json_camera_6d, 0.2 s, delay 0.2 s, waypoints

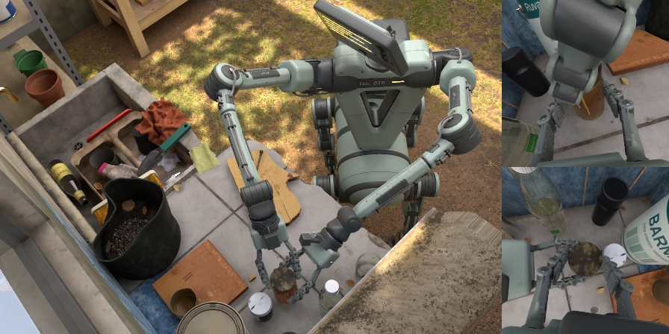R 77 274 1250, 26 87 41, -95 31 -5, 63. L 89 312 1301, -64 74 19, -57 -63 53, 63. Camera 1303, -14 -55 -82
{"right": {"position": [0.077, 0.274, 1.250], "rotation": [0.174, 0.378, -0.909, -0.949, 0.311, -0.053], "gripper": 0.063}, "left": {"position": [0.089, 0.312, 1.301], "rotation": [-0.514, -0.235, -0.825, -0.568, -0.628, 0.532], "gripper": 0.063}}

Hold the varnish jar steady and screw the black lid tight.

{"right": {"position": [0.080, 0.276, 1.253], "rotation": [-0.099, 0.441, -0.892, -0.988, 0.060, 0.139], "gripper": 0.050}, "left": {"position": [0.089, 0.311, 1.301], "rotation": [-0.504, -0.237, -0.830, -0.564, -0.638, 0.525], "gripper": 0.050}}
